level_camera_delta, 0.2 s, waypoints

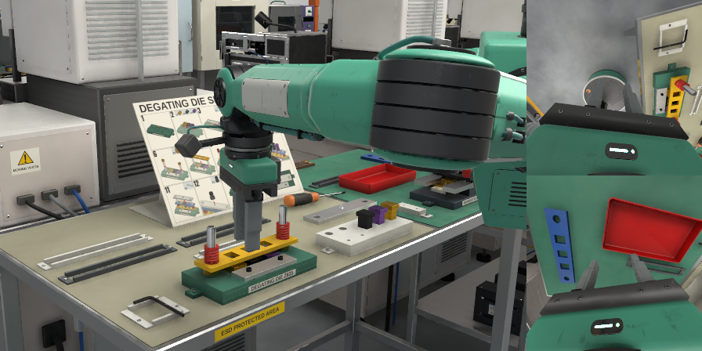R 351 413 1902, 0 100 -1, -41 -1 -91, 62. L -20 341 905, 0 100 0, -36 0 93, 35. Base. Camera 522, 0 27 96, 100 -1 0

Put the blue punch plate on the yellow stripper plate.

R523500552501514500500 L500500500500500500500 B500500500
